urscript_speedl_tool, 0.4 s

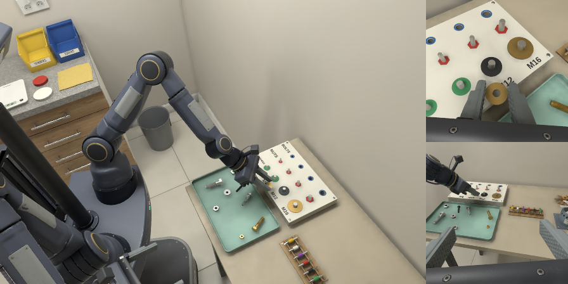R -199 760 293, 76 34 56, 61 -6 -79, 110. L 81 952 634, 68 70 -21, -29 0 -96, 29. Base. Camera 1023, -8 75 66, 99 11 0

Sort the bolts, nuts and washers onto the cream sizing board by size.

speedl(in_tool([0.000, 0.000, 0.000, 0.00, 0.00, 0.00]), a=5) # right
rq_move(0) # right
speedl(in_tool([0.008, -0.122, 0.042, 0.14, 0.00, -0.13]), a=5) # left
rq_move(255) # left
set_base([0.000, 0.000, 0.000])
